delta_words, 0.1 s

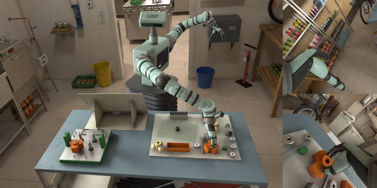R 315 942 941, 0 100 0, -8 0 -100, 36, tips 12 15 105, 20 64 105, 5 64 105. L 577 673 1873, 0 100 0, -86 0 52, 81, tips 13 10 103, 18 -89 104, 3 -89 105. Base. Camera 1003, -5 53 85, 100 9 0

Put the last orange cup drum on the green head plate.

R right 0 tipaway 0 close 7t500503500i500495500m500495500 L right 0t500500500
